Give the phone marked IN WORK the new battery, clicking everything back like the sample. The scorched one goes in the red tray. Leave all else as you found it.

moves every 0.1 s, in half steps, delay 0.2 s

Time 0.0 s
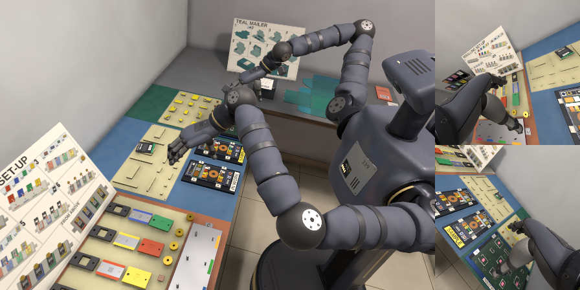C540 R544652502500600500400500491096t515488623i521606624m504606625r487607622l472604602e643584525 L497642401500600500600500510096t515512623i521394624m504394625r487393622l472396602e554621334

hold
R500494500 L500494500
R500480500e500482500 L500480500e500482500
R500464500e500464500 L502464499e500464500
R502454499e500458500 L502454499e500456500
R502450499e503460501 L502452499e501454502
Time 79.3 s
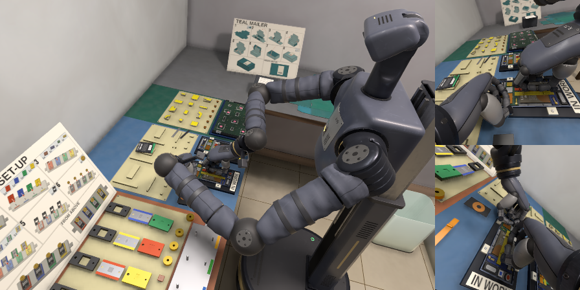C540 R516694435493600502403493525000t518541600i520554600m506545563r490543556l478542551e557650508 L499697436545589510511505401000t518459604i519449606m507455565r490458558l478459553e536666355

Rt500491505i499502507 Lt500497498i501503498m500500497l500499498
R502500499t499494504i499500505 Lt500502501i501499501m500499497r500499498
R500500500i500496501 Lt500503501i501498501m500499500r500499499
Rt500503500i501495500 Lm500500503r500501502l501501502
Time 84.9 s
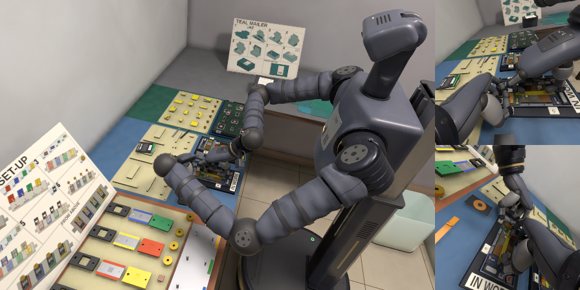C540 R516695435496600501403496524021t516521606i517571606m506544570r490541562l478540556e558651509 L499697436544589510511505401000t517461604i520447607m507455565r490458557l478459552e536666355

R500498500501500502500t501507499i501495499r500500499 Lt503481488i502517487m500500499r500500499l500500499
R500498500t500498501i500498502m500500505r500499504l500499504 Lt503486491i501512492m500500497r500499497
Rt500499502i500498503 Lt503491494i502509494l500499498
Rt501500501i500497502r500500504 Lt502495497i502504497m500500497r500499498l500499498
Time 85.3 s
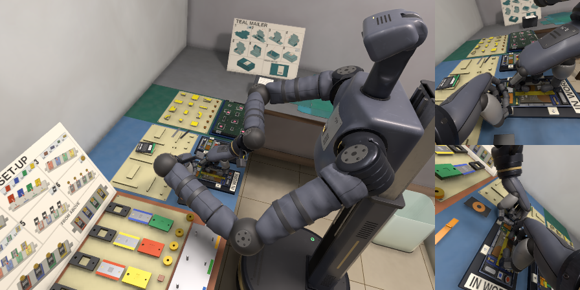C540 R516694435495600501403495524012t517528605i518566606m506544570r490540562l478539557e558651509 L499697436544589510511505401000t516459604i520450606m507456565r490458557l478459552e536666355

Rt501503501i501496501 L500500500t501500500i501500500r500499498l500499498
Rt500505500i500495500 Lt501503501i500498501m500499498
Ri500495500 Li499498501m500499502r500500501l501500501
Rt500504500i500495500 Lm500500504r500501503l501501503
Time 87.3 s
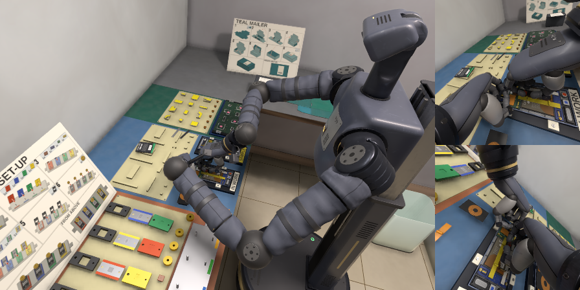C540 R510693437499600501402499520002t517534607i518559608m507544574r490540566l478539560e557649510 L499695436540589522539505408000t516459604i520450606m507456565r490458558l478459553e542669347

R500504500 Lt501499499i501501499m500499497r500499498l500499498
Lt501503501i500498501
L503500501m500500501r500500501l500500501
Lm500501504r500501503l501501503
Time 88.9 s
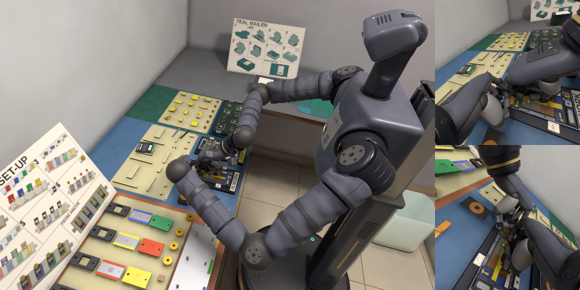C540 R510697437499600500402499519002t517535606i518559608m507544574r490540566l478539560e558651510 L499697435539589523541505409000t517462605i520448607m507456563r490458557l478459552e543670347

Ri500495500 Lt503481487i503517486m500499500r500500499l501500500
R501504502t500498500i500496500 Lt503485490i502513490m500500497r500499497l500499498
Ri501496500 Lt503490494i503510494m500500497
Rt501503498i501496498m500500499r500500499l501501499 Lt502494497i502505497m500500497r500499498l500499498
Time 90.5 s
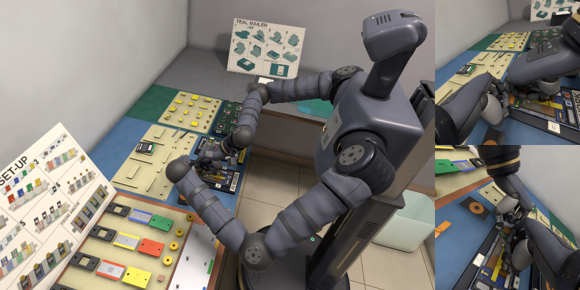C540 R510697437499600501402499519000t517538606i519553608m507544565r491541558l479540552e558651510 L499697435539589523541505409000t517459604i520449606m507456563r490458556l478459551e543670347

Rt503519488i504483488m500501498r499501499l500501499 Lm500499501r499500500l500500501
R503494501 Lm500500504r500501503l501501503
R501496502 Lt502494497i501506497m500501505r500501504l501502503
R500496500r500502499l500501499 Lt503485492i503513491
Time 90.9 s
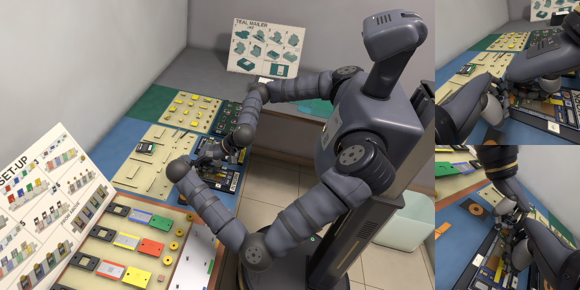C540 R510695437499600501402499519000t517538607i519552608m507545562r490542557l478541551e558650510 L499697435539589523541505409000t517462605i521448607m507455563r490458556l478458552e543670347

R500496500e497492502 Lt504480487i503517486m499500500r499500500l501500500
R502496499 Lt503485490i502513490m500500497r500499497l500499498
R501496502 Lt503490493i503510493
Lt502494497i502505497m500500497l500499498
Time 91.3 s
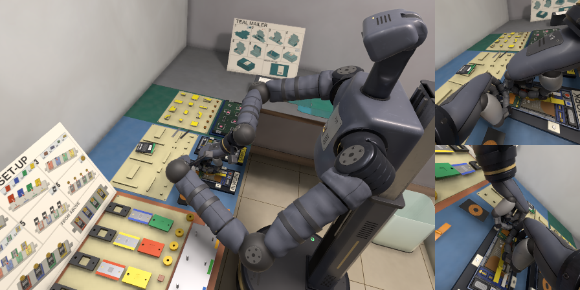C540 R510694437499600501402499519000t517538607i519552608m507545562r490543556l478542551e557649510 L499697435539589523541505409000t516459604i520450606m506456565r490458558l479459552e543670347

Lt501499499i501501499m500499497r500499498l500499498
Lt501502501i500498501
Lt500502501m500500501r500500501l500500501
R503496498t503517489i503485489 Lm500501504r500501503l501501503
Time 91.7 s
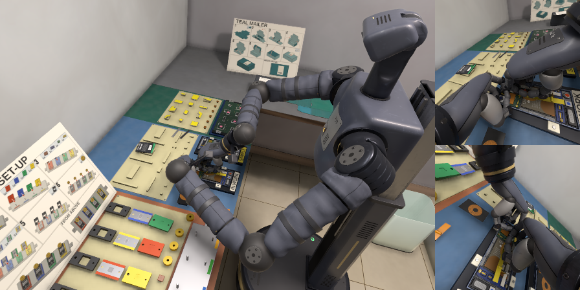C540 R510694437499600501402499519000t517538607i519552608m507545562r490543556l478542551e557649510 L499697435539589523541505409000t517460604i521449606m507455561r490457555l478458550e543670347

R506488494t503514491i503487491 Lt501495497i501505497m500501505r500502504l501502504
R512484482t502513492i502489492 Lt502486491i502513491
R527490461t502512493i502490493 Lt503481487i503517486m500500501r499500500l501500500
R531496438500502500500t502511494i502490494 Lt503485490i502513490m500500497r500499497l500499498
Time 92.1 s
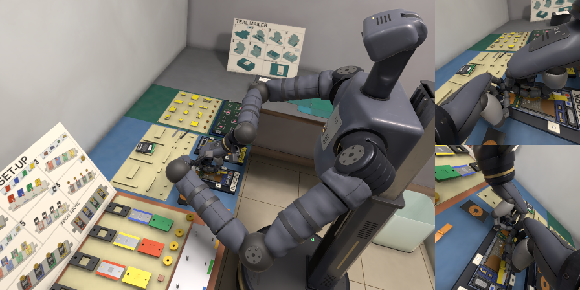C540 R511692435499600501402499519000t517538607i519552608m507545562r490543556l478542551e557648509 L499697435539589523541505409000t517459604i521450606m507456566r490459559l479460554e543670347

R520500419501506502500t502510494i501491494e480506420 Lt503490494i503509494
R508502411501508502500e480502405 Lt502495497i502505497l500499498
R498506410501508502500e488504402 Lt501500499i501501499m500499497r499499498l500499498
R494518427501508502500t501509495e496506418 Lt501503501i500498501m500499498
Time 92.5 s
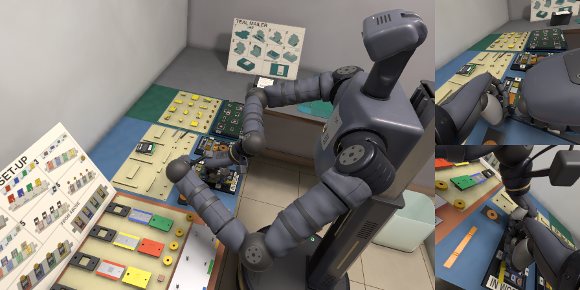C540 R516691419498600501403498523000t517539606i522552608m507545562r490543556l478542551e553650493 L499697435539589523541505409000t516459604i520449606m507456563r490458556l478459551e543670347

R497536459 Lm500499501r499500500l500500501
R499542488t501508495 Lm500500504r500501503l501501503
R500534500 Lt501494497i501505497m500501505r500501504l501502504
R499520503 Lt502485492i503513491l501501502
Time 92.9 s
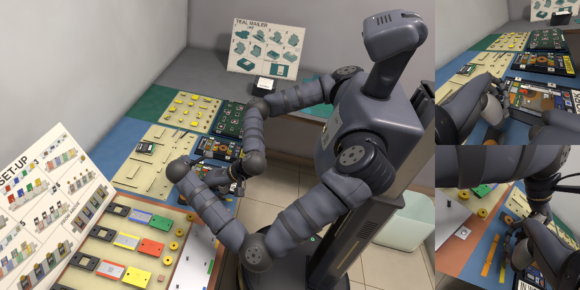C540 R515698409498600502404497526000t517539606i523552608m507545562r490543556l478542551e553653481 L499697435539589523541505409000t517462605i520448607m507455563r490458556l478458551e543670347

Rt502508496 Lt503481487i503517486m500500501r500499500
Lt503485490i503513490m500500497r500499497l500499498
Lt503490494i503510494
Lt502494497i502505497m500500497l500499498
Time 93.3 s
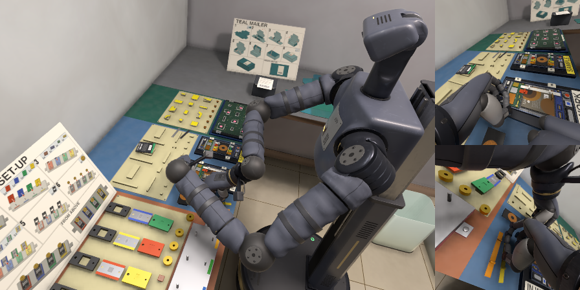C540 R515700409497600502404497526000t517538606i523552608m507545562r490543556l478542551e554654482 L499697435539589523541505409000t516459604i520449606m507456565r490457558l478459553e543670347

Rt502505497i498494496 Lt501499499i501501499m500499497r500499498l500499498
Rt500501500i499499500 Lt500503501i500498501r500499498
Rt500499500i501501500 Lm500500501r500500501l501500500
Rt500497500i502502500 Lm500501504r500501503l501501502
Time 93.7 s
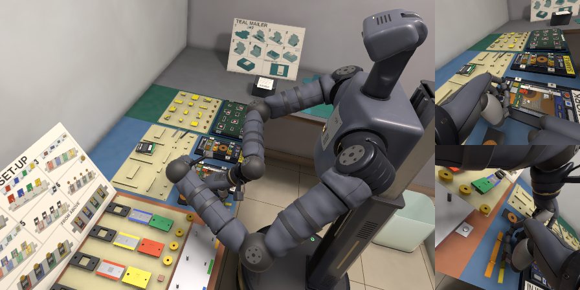C540 R515700409497600502404497526000t517538606i521552608m507545562r490543556l478542551e554654482 L499697435539589523541505409000t517460604i521449606m507455561r490457555l478458550e543670347

Rt500496500i501504500 Lt501494497i501506497m500501505r500502504l501502504
Rt500496501i501504500 Lt503485492i503513491
Rt500499500i499505500m500499505r500499502l500499501 Lt504480487i503517486m500499500r499500500l500500501
Ri497503500m500499506r500498506l501498505 Lt503485490i502513490m500500497r500499497l500499498
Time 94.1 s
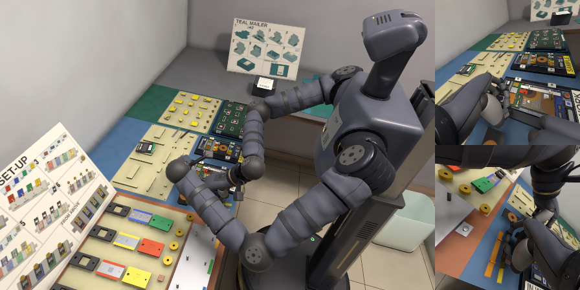C540 R515701409498600502404497526002t517534606i523557608m507545562r490543556l478542551e554654482 L499697435539589523541505409000t516459604i520450606m507456566r490459559l478460554e543670347

Rt501501500i497502500m500500506r500498504l500498504 Lt503490493i503509493m500500497
Ri498501500m499500506r500498506l501498506 Lt502494496i502505496m500500497l500499498
Ri499500500m499500505r500499505 Lt501499499i501501499m500499497r500499498l500499498
Ri498500500m500499504r500499505l501500504 Lt501502501i500498501r500499498
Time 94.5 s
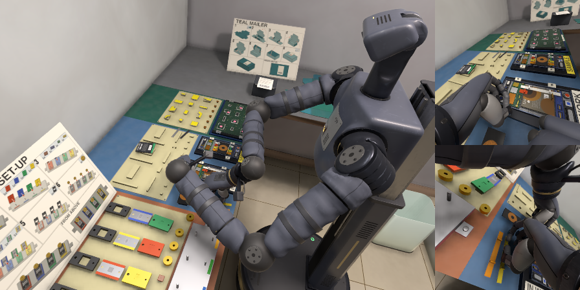C540 R515701409498600502404497526002t517535606i520559608m506544571r490540562l478539557e554654482 L499697435539589523541505409000t517459604i522450606m507456562r490458556l478458551e543670347

Rr500500502l500500502 Lm500500502r500500501l501500500
R502494499r500500501 Lt500502501m500501504r500501503l501501502
R503482498m500500501 Lt501495497i501505497m500501505r500501504l501502504
R504470507 Lt502486491i502513491
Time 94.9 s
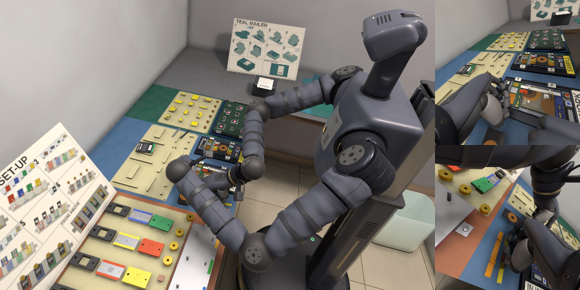C540 R515700409498600502404497526002t518535606i518559608m506543573r490540566l478539559e554654482 L499697435539589523541505409000t517461605i521448607m507455563r490458557l478458551e543670347

R505456526 Lt503481487i503517487m500500501r499500500l500500501
R506458549e493480548 Lt503485490i502513490m500500497r500499497l500499498
R508476574e500486572 Lt503490494i503509494
R503492592 Lt502495497i502505497l500499498
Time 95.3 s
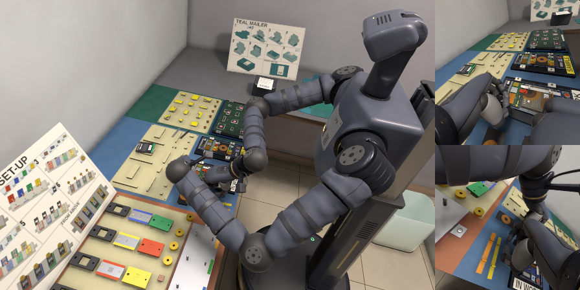C540 R516692414497600502404497526002t518535606i518559608m506543574r490540566l478539559e553651487 L499697435539589523541505409000t516459604i520450606m507456565r490458558l478459553e543670347

R495500597499496498500 Lt501500499i501501499m500499497r500499498l500499498
R486502594499492498500 Lt501503501i500498501r499499498
R477500585499492498500e523482585 Lm500499501r499500500l501500500
R478502568501492497500 Lm500501504r500501503l501501502
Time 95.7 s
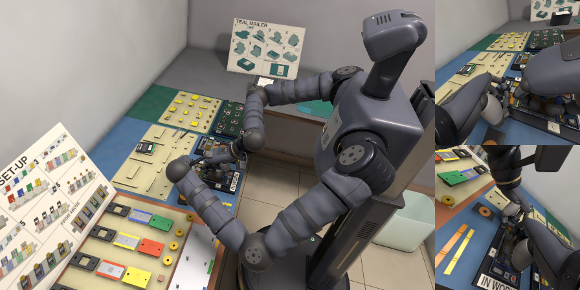C540 R514691437498600501403498523002t518535606i518559608m506543574r490540566l478539559e557650508 L499697435539589523541505409000t517461604i521448606m507455561r490456555l478458550e543670347

R486514541 Lt501494497i501505497m500501505r500502504l501502504
R494518516500498500500 Lt503485492i503513491
R498512504 Lt503480487i503517486m499500500r500500501l500500501
Lt503485490i503513490m500500497r500499497l500499498
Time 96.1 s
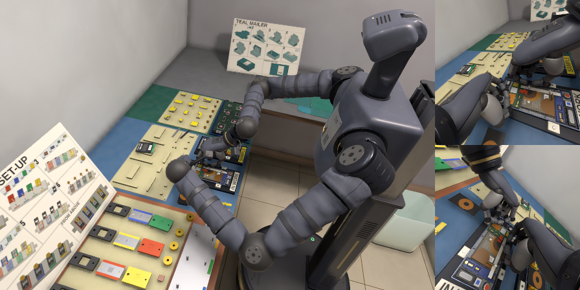C540 R512694445499600501402499519002t518535606i518559608m506543574r490540566l478539559e560648518 L499697435539589523541505409000t517459604i520449606m507456566r490458559l478460554e543670347

Lt502490494i503510494r500499497
Lt502494497i502505497m500500497l500499498
R500502500 Lt501499499i501501499m500499497r500499498l500499498
R500508500 Lt500503501i500498501m500499498r500499498l500499498
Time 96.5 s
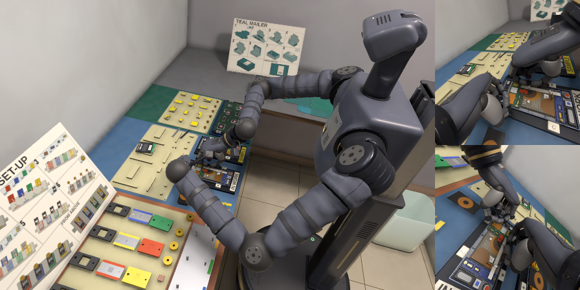C540 R512694445499600501402499519002t518535606i518559608m506543574r490540566l478539559e561648518 L499697435539589523541505409000t517459604i522450606m507456562r490457556l478458551e543670347

R500514500 Lm500500502r500500501l501500500
R500516500 Lm500501504r500501503l501501502
R500512500 Lt501494497i501506497m500501505r500501504l501502504
R500506500499500498500 Lt503485491i503513490
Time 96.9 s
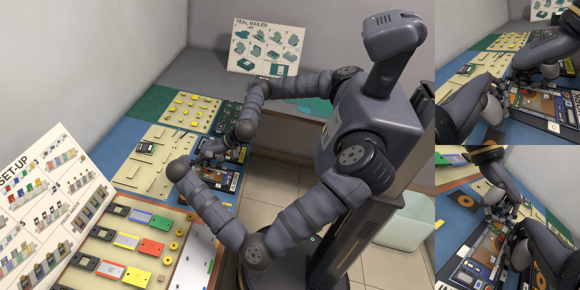C540 R511697445499600501402499519002t518535606i518559608m506543574r490540566l478539559e561650517 L499697435539589523541505409000t517462605i520448607m507456563r490457557l478458551e543670347

R502504499499500498500 Lt504480487i503517486m500499500r499500500l500500501
Lt503485490i502513490m500500497r500499497l500499498
Lt503489494i503509494m500500497
Rt500504500i501495500 Lt502494497i502505497m500500497l500499498
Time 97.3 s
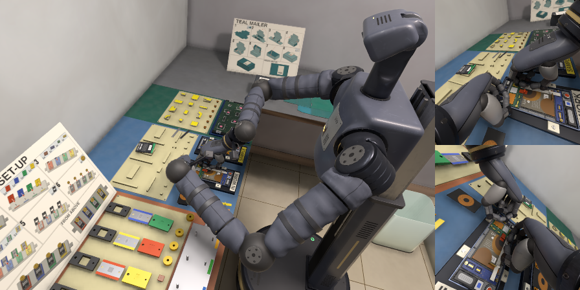C540 R511697445499600500402499520001t518535606i518559608m506543574r490540566l478539559e561650517 L499697435539589523541505409000t516459604i520450606m507456565r490458558l478459553e543670347

Lt501499499i501501499m500499497r500499498l500499498
Lt501503501i500498501m500499498r500499498
Rt500498500i500496500 Lm500500501r500500501l501500501
Rt500499499i500499500 Lm500501504r500501503l501501503
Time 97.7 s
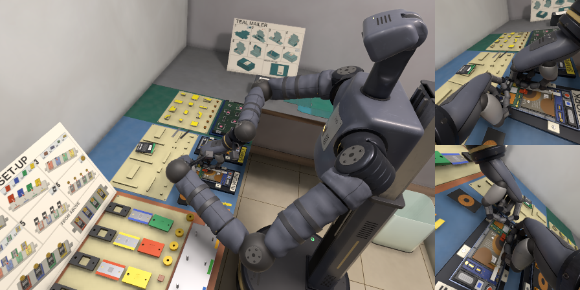C540 R512697445499600500402499520000t517537607i519555607m506543574r490540566l478539559e561650517 L499697435539589523541505409000t517460604i521449606m507455561r490456555l478458550e543670347

Rt501506496i501494496m500500498r500500498l501500498 Lt501494497i501506497m500501505r500502504l501502504
Rt502513492i502489492m500500497r500500497 Lt503485491i503513490
Rt502515491i503487491m500500497l501501497 Lt503480487i503517486m500500501r499500500l501500500
Rt502515492m500500497r500500497 Lt503485490i503513490m500500497r500499497l500499498
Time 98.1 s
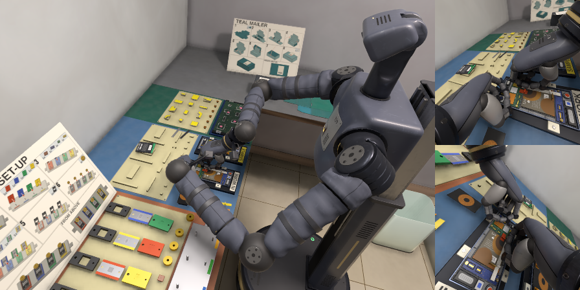C540 R511697445499600500402499520000t518538605i520553606m506543572r490540564l479539558e561650517 L499697435539589523541505409000t517459604i521450606m507456566r490458559l479460554e543670347

Ri502486492m500500497r500500497l501501498 Lt503489493i503510493
Rm500500497r500500497l500500498 Lt502494496i502505496l500499498
R500500500t502515491m500500497r500500497l500500498 Lt501499499i501501499m500499497r500499498l500499498
R500500500 Lt500502501i500498501m500499498r499499498
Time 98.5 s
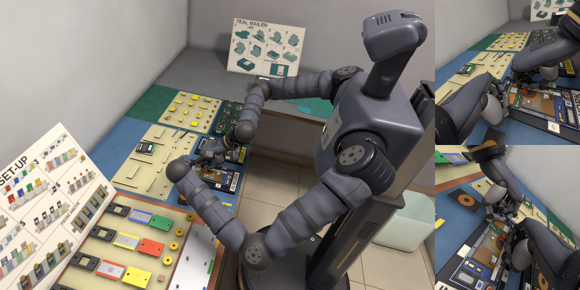C540 R511697445499600500402499519000t518538606i519553607m506543569r490540561l479540555e561650517 L499697435539589523541505409000t517459604i521450606m507456563r490457557l478459552e543670347

R500498500m500500497r500501497l500501498 Lt500503501m500499501r499500500l500500501
R500496500 Lm500500504r500501503l501501502
R500494500m500500497l500501498 Lt501495497i501505497m500501505r500502504l501502503
R502492499 Lt502486491i502513491r500501503l501501502
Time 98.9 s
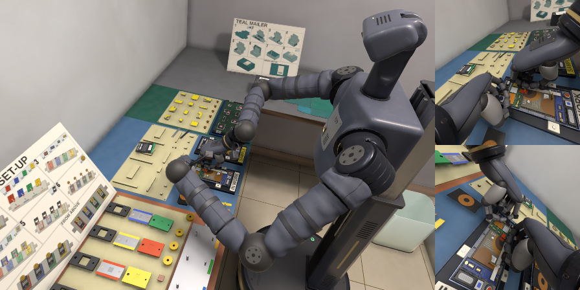C540 R511697445499600500402499519000t518538606i520552607m507544565r490541558l478541553e561650517 L499697435539589523541505409000t517462605i521448607m507455563r490457556l478458551e543670347

R502490499i503487490m500501498r500501499l500501499 Lt503481487i503517486m499500500r500499500
R500490500t502517489i503484488 Lt503485490i502513490m500500497r500499497l500499498
R501492502 Lt503490494i503509494
R501496502m500501500r499501499 Lt502494497i502505497m500500497r500499498
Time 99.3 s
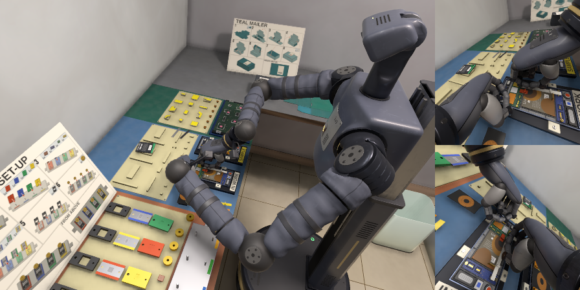C540 R511695445499600500402499519000t517538606i519553608m507544563r490542557l478542551e561649517 L499697435539589523541505409000t516459604i520450606m506456565r490457558l478459553e543670347

R500496500 Lt501499500i501500500m500499497r500499498l500499498
R500496500 Lt501503501i500497501
R502496499 Lm500500501r500500501l500500501
R502496499 Lm500501504r500501503l501501503
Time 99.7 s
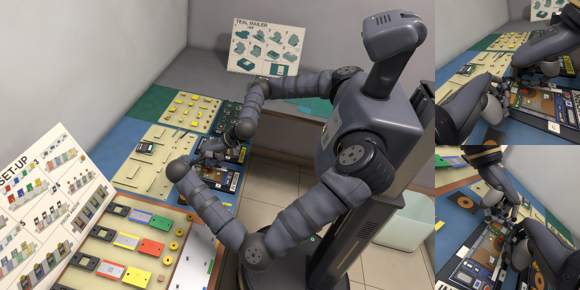C540 R511694445499600500402499519000t517538606i519553608m507545563r490542556l478542551e561649518 L499697435539589523541505409000t517461604i521448607m506455561r490457555l478458550e543670347

Lt501494497i501506497m500501505r500502504l501502504
Lt502485492i503514491l501501502
Lt503480487i503517486m500500501r499500500l501500500
Lt502485490i502513490m500500497r500499497l500499498
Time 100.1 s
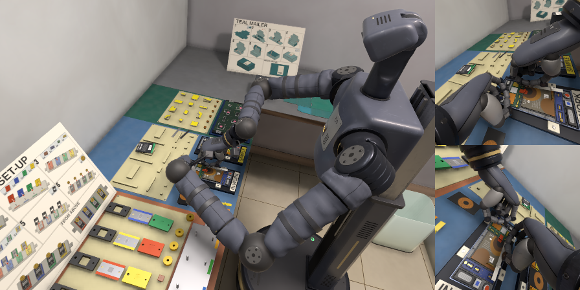C540 R512694445499600500402499519000t517538606i519553608m507545563r490542556l478542551e561649517 L499697435539589523541505409000t517459604i521450606m506456566r490459559l479460554e543670347

R500496500t502515491i503486490r500501500 L499494498t503488492i504511492m500500498r500500498
R501486497t502513493i502487492 L495482496t502495496i502503496m500500502r500501501l501501501
R503480483t502512494i502488492 L488470486503500501500t501506501i500492501m500500504r500503504l500501503
R508486454501502502500t502511494i502489493e478494460 L478460464506502501500t500512503i499486503m500500508r500500506l501502506
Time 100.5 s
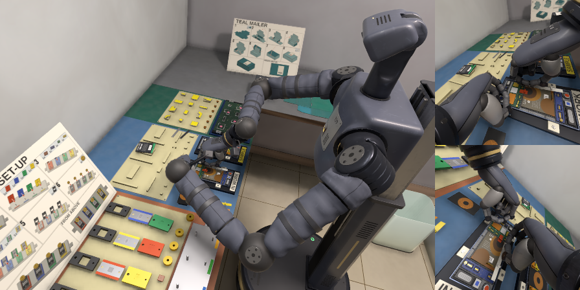C540 R512692444499600500402499519000t517538606i519553608m507545563r490543556l478542551e560648517 L498695435539589523541505409000t516459604i520449606m507456565r490459557l478459552e542669347

R510494428t502510495i502490493 L472460437510506501500i498487503m500501507r500500505l500501505
R513498412502502503500 L473472412514510500500i499493501m500500506r500500504l500500503
R515504408502504503500 L479482401516512499500t500501500i499499500r500500502l500500502
R515508411t501509495i502491494e483508410 L480484398519512499500i499501500r500500502
